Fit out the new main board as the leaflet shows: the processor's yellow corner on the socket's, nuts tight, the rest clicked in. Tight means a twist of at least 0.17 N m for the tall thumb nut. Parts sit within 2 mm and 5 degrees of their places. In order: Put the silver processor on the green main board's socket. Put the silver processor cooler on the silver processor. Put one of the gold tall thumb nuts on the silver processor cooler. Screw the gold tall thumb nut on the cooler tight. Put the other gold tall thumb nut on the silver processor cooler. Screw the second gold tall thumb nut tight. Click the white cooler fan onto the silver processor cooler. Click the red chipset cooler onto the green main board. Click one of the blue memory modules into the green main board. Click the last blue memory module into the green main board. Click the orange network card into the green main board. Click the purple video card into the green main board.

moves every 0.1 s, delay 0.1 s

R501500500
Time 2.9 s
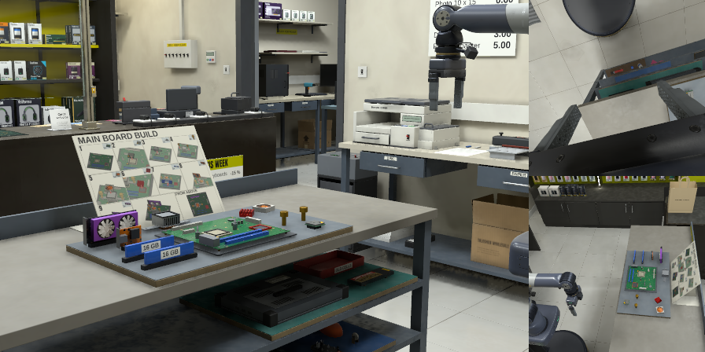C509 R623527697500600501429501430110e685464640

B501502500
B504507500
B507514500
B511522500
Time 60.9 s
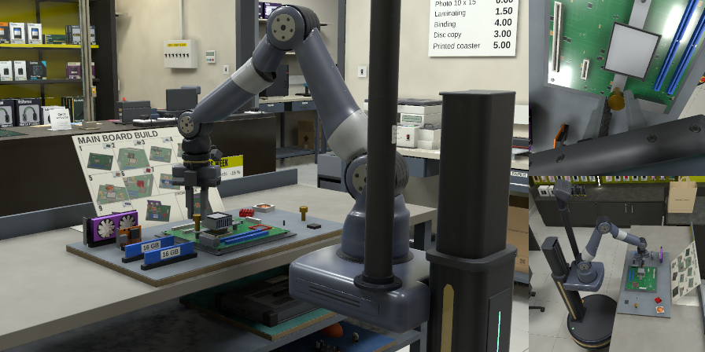C509 R460590650500600501595500467023e518478620

R501500500500552500500
R501500500500552500500
R501500500500551500500
R501500500500551500500
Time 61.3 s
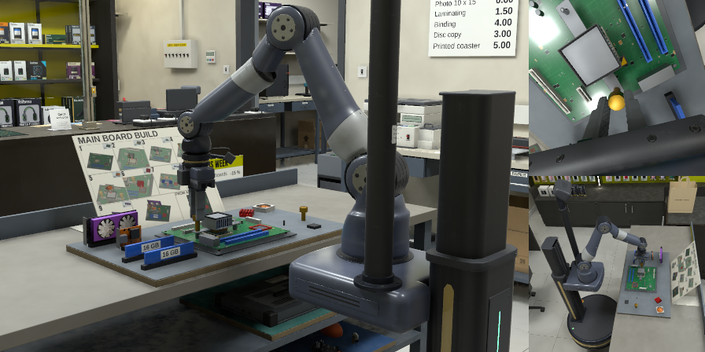C509 R460590650500600501544501410023e518478620

R501500500500551500500
R501500500500552500500
R501500500500552500500
R501500500500551500500
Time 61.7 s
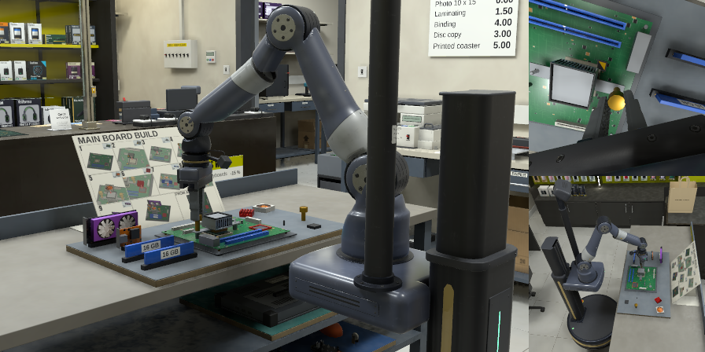C509 R460590650500600501468501405023e518478620

R501500500500552500500
R501500500500552500500
R501500499500551500500
R501499499500551500500
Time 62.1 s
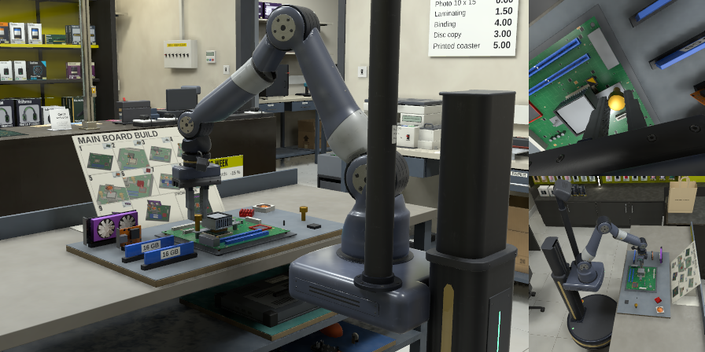C509 R460590650500600500411500455023e518478620

R501499499500551500500
R501499499500551500500
R501499499500551500500
R501499499500552500500
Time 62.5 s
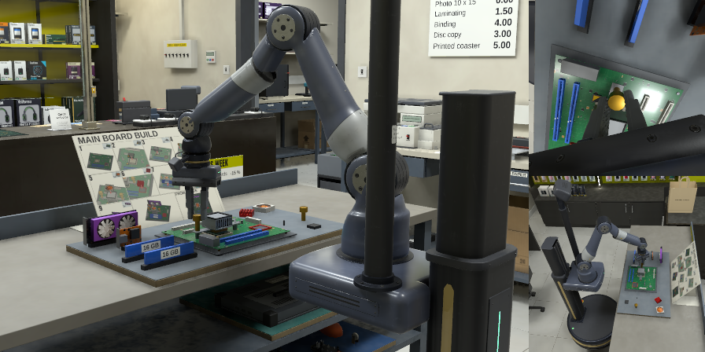C509 R460590650500600501405500530023e518478620

R501499499500552500500
R501499500500552500500
R501499500500551500500
R501499500500551500500
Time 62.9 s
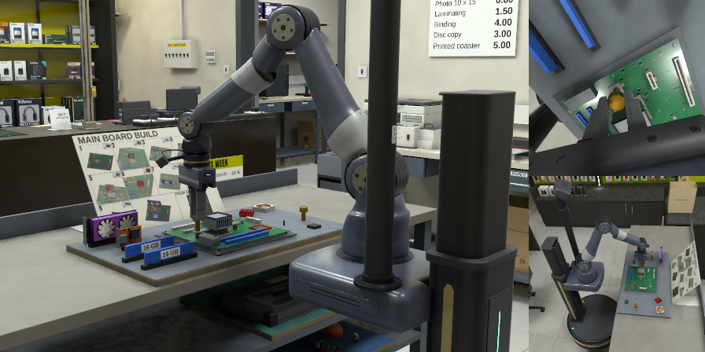C509 R461590650500600501454499589023e518478620

R501499500500551500500
R501499500500548500500
R501499500500530500500
hold
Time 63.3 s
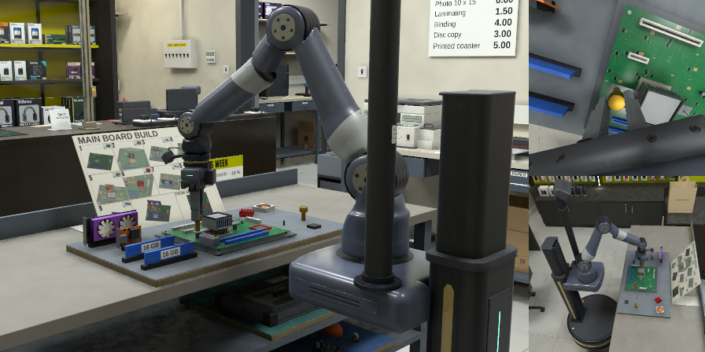C509 R461590650500600501523499597023e518478620

hold
R501499500500500500500
hold
R501499500500497500510
R501499500500479500509
R501499500500461500500
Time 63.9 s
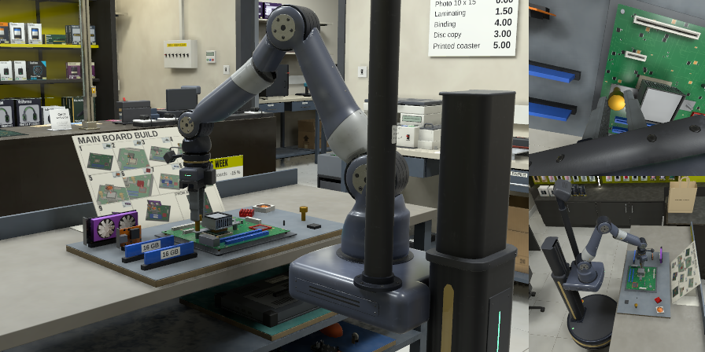C509 R461590650500600501525499597024e518478620

R501499500500453500500
R501500500500451500500
R501500500500451500500
R501499500499451500500
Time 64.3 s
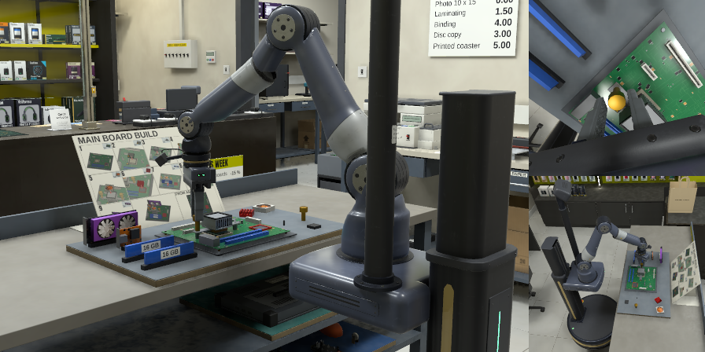C509 R460590650500600501460499592032e518478620

R501499500499451500500
R501500500500451500500
R501500500500451501500
R501499500500450501500
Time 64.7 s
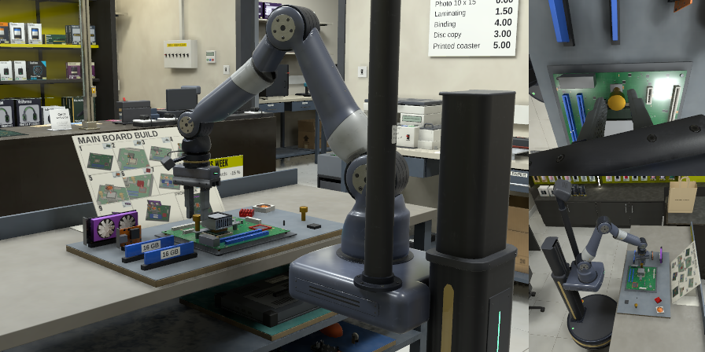C509 R460590650500600500409500541032e518478620

R501499500500451500500
R501499500500451500500
R501499500500451500500
R501499500500451500500
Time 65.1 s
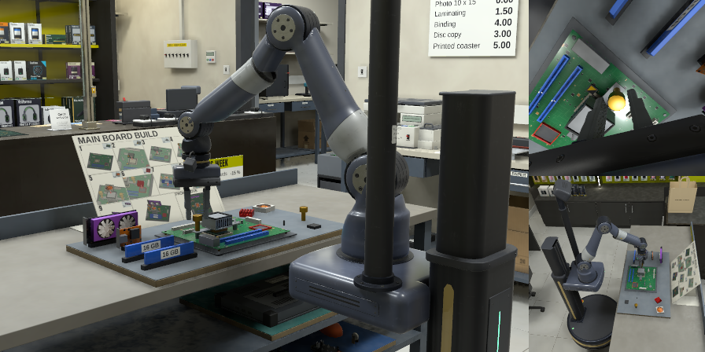C509 R460590650500600500408500460032e518478620

R501500500500451500500
R501500500500450500500
R501499500500451500500
R501499500500455501487
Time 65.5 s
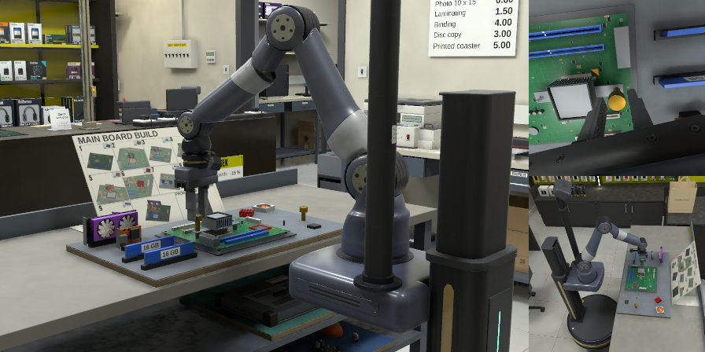C509 R460590650500600500452500412032e518478620

R501499500500473501500
R501499500500496500500
R501499500500523500500
R501499500500545500500
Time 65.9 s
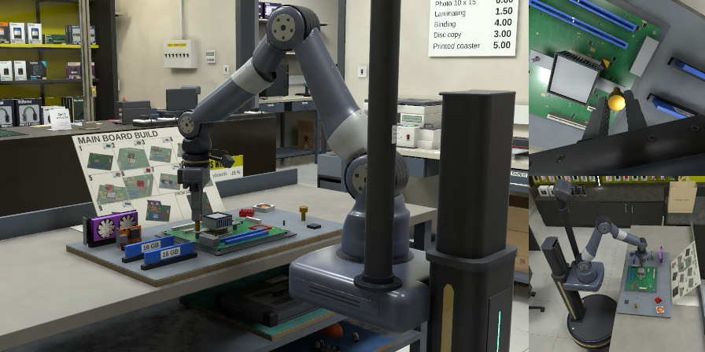C509 R460590650500600500490500400023e518478620

R501499500500554500494
R501499500500555500500
R501499500500554500500
R501499500500555500500
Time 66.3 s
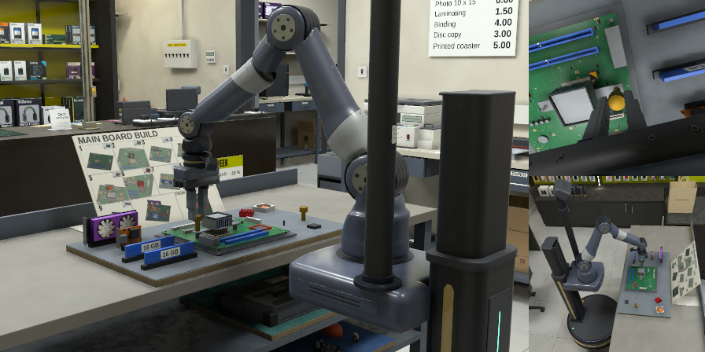C509 R460590650500600500426500433023e518478620

R501499500500555500500
R501499500500555500500
R501499500500556500500
R501499500499556500500
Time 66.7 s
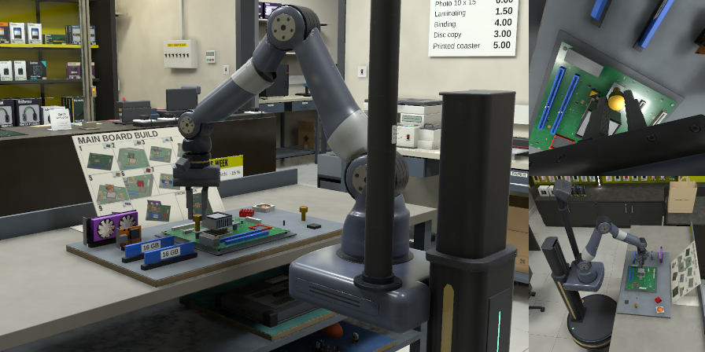C509 R460590650499600501400499509023e518478620

R501499500499555500500
R501499500500555500500
R501499500500555499500
R501499500500493500500
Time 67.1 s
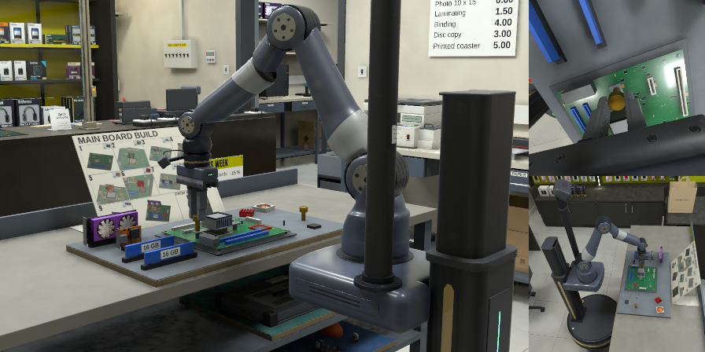C509 R460590650499600501440499580023e518478620

hold
hold
hold
hold
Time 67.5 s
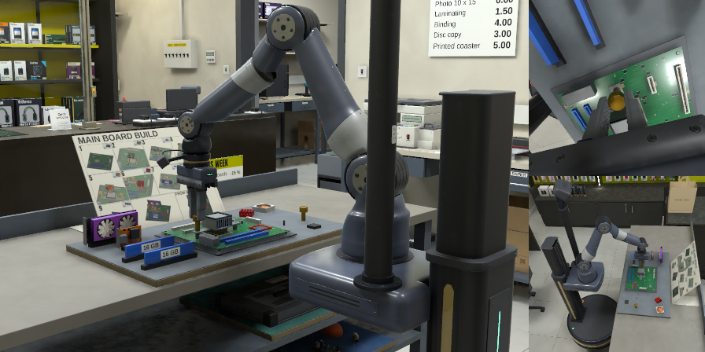C509 R460590650500600500436499577023e518478620

R501500500500505501490
R501500500500511501500
R501500500500513500500
R501500500500512500500
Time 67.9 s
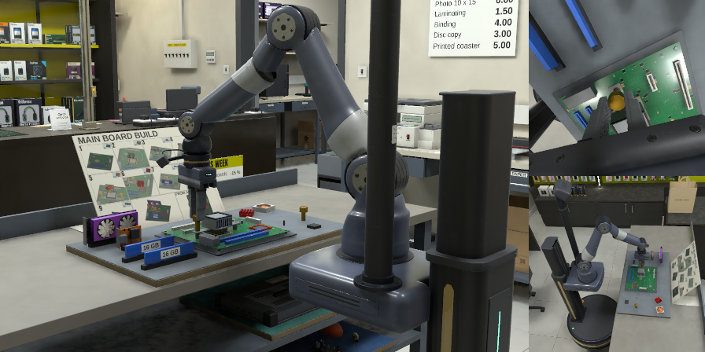C509 R460590650499600500443499582023e518478620

R501500500500508500500
R501500500500504500500
hold
hold
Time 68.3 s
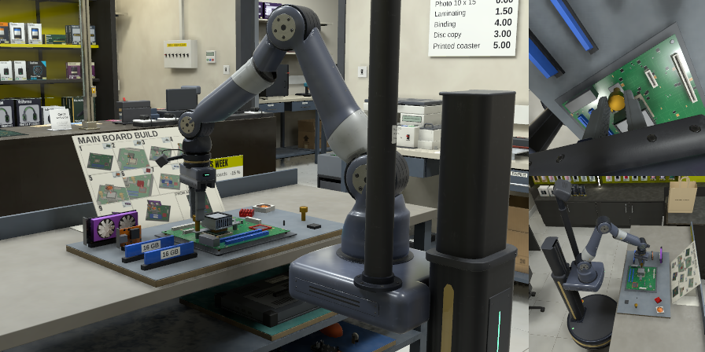C509 R460590650499600500451499587023e518478620

hold
hold
R501501500
hold
hold
R501503500500500500511
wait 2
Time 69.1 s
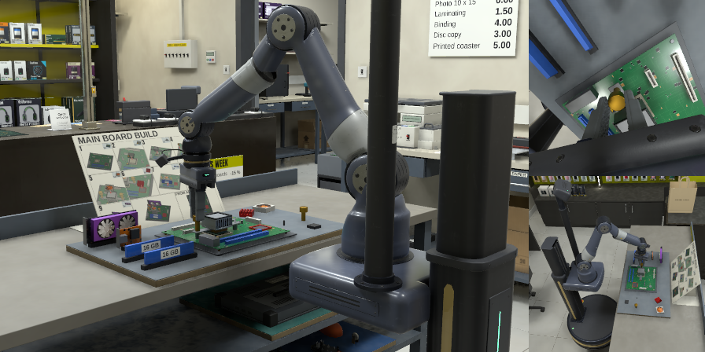C509 R461591650499600500451499587028e518478620

R501499500
R501497500
R501496500
R501492500
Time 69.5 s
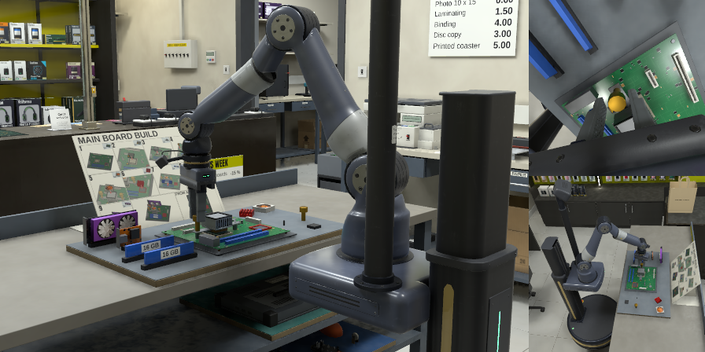C509 R460591650499600500451499587034e518478620

R501486500
R502475501500498500500
R505467503500494500504
R517474514500483500500
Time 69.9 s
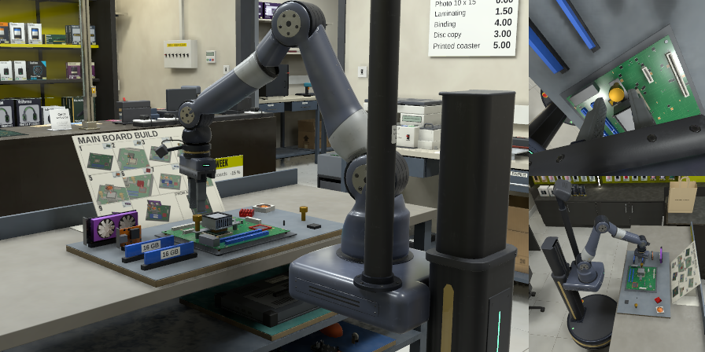C509 R461582651499600501449499586034e521476619

R529487526500472500500
R535498531500467500500
R535504531500466500500
R536506532501466500500
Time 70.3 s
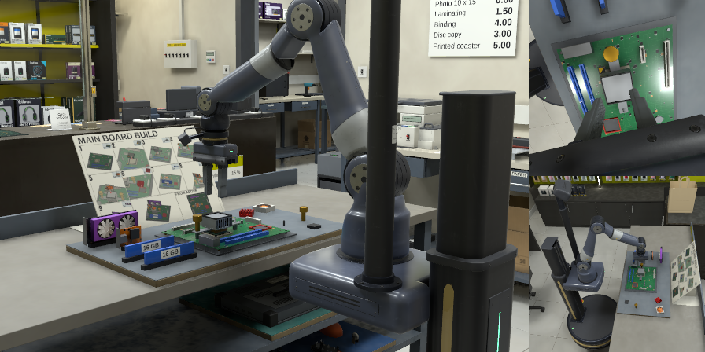C509 R473578662499600500419499558038e529473620

R535506532501467500500
R536506531501467500500
R536506531500466500500
R535506531501466500500
